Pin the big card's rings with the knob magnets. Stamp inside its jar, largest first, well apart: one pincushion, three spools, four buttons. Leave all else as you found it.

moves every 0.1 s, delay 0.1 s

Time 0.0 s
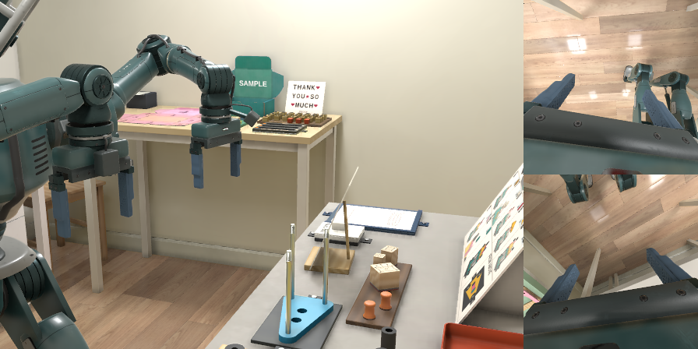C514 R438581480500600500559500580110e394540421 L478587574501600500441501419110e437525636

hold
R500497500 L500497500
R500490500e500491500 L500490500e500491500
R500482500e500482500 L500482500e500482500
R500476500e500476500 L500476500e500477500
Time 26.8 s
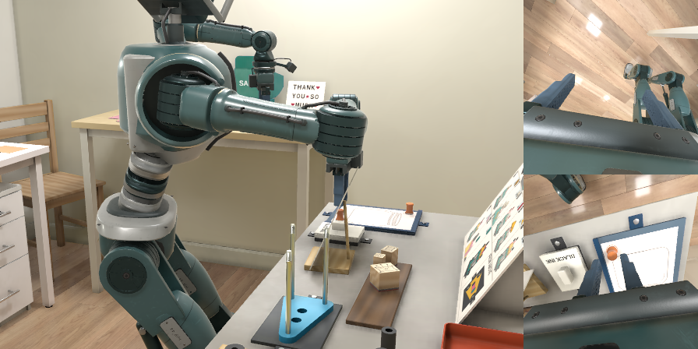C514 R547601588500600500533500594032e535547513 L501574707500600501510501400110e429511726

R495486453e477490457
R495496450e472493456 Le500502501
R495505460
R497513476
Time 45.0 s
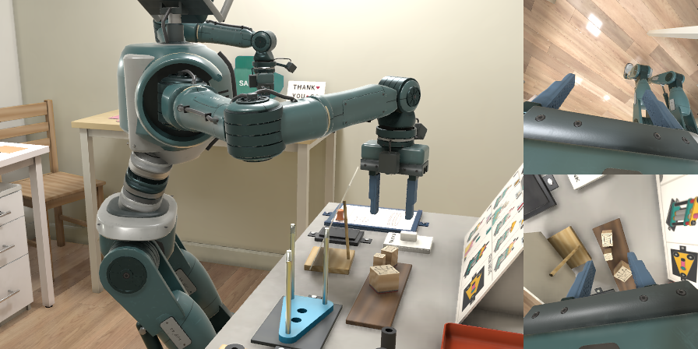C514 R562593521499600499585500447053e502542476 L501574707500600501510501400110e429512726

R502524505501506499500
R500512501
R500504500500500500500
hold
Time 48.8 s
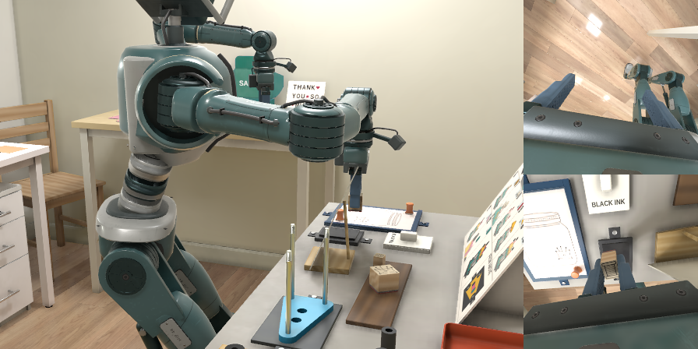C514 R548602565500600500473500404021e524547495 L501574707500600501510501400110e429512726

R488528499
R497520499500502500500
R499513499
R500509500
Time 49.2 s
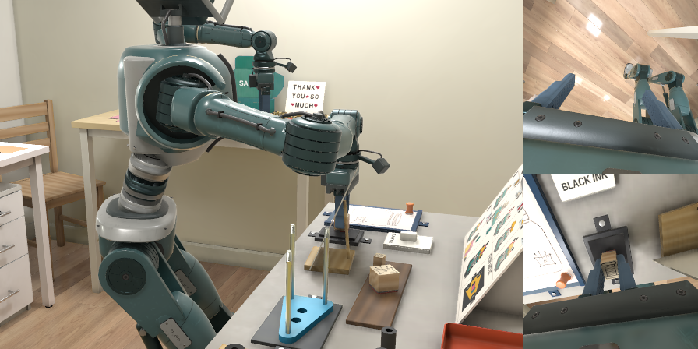C514 R544612565500600500467500406021e523551494 L501574707500600501510501400110e429512726

R500508500
R500509500
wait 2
R500505500
R500501500
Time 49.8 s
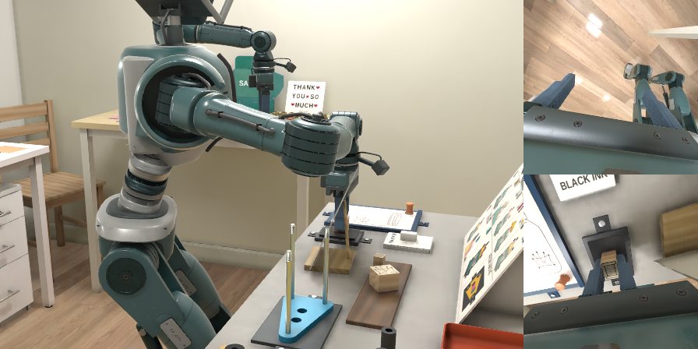C514 R544612565500600500467500406021e523552494 L501574707501600501510501400110e429512726

R501494501
R502488504
R507485515
R512488528
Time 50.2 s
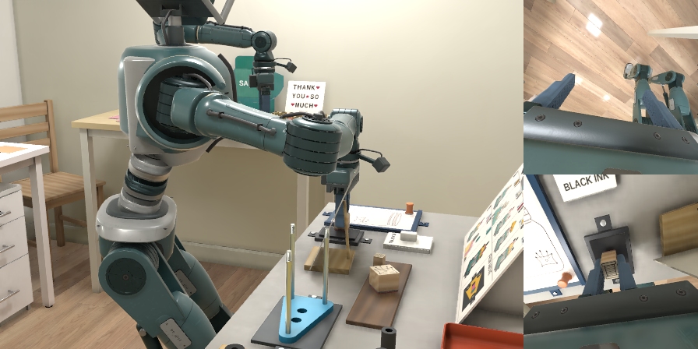C514 R545609566500600500467500406021e525550496 L501574707500600501510501400110e429512726

R518493540
R521497547
R523499550
R523501549
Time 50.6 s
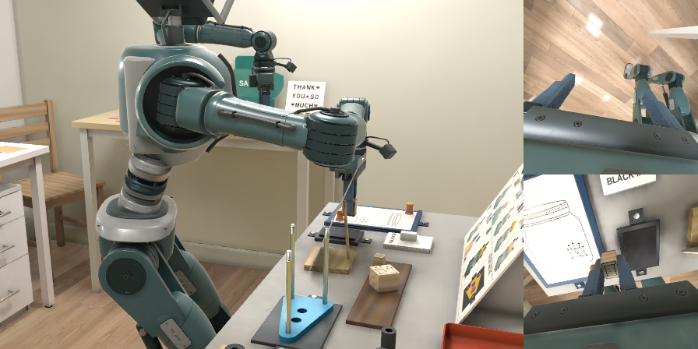C514 R552606583499600499467499406021e535551514 L501574707500600501510501400110e429512726

R520506543
R516512535
R509516521
R504516508
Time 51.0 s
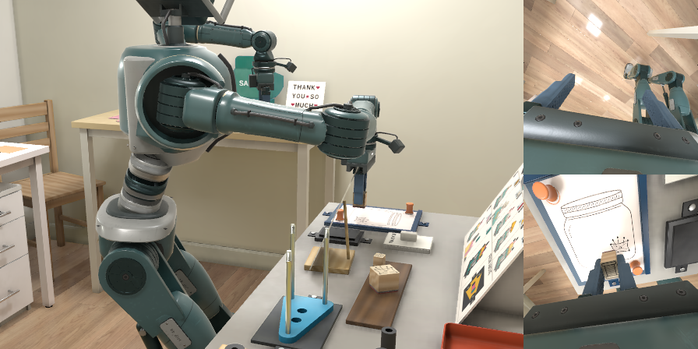C514 R560609600500600499467499406021e540553529 L501574707500600501510501400110e429512726

R501513500
R500509500
R500505500
hold
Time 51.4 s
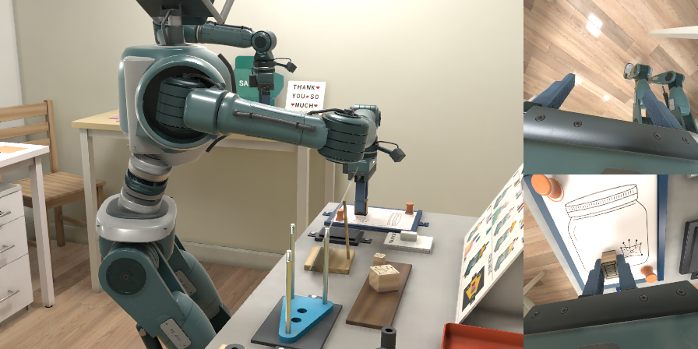C514 R560614601500600500467500406021e539555529 L501574707500600501510501400110e429512726

hold
R500497499
R499490498
R495483489
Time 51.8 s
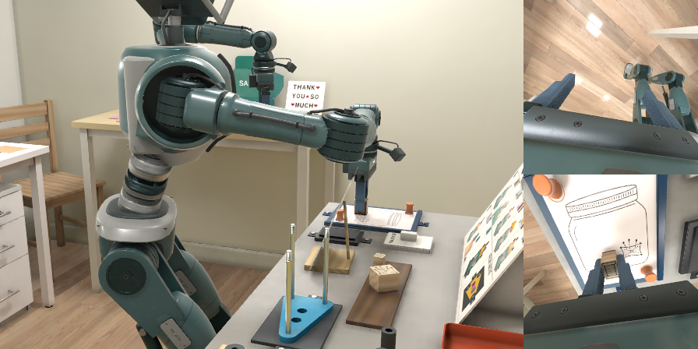C514 R560612601500600500467500406021e539554529 L501574707500600501510501400110e429512726

R489478476
R483485461e489489459
R478494451
R476500446
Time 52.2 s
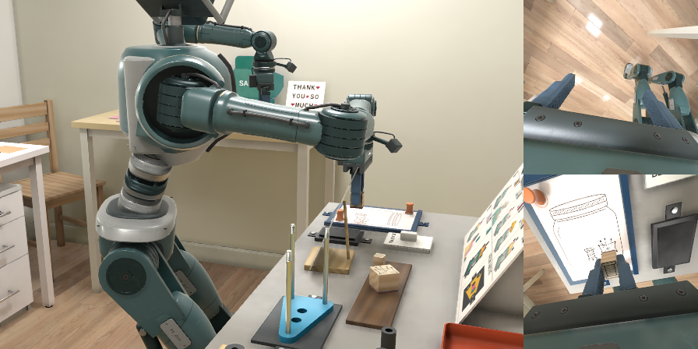C514 R554606586501600500467500406021e535550514 L501574707500600501510501400110e429512726

R476501447
R479505454
R483509464
R490513479
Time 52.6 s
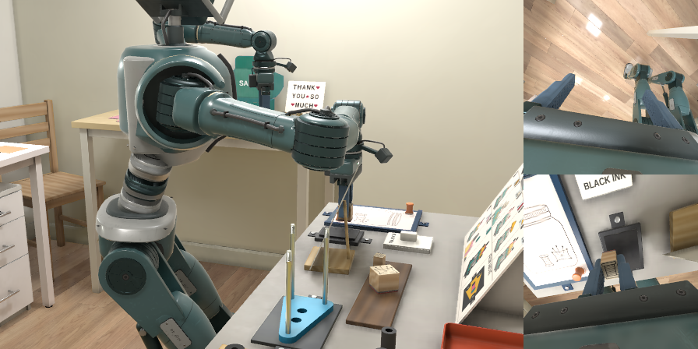C514 R546607569500600500467500406021e527550498 L501574707500600501510501400110e429512726

R497514492
R500511499
R500508501
R500505501
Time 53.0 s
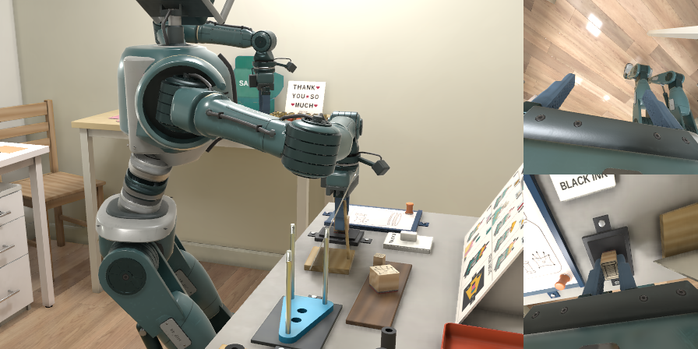C514 R544612565500600500467500406021e523552494 L501574707501600501510501400110e429512726

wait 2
R500501500
R500496501
R502488506
R506482513
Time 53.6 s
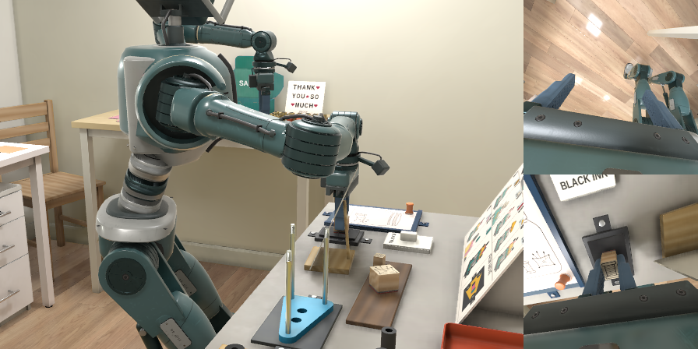C514 R544611565500600500467500406021e523551494 L501574707500600501510501400110e429513726

R513487528
R519494542e528496540
R521499550
R522500551
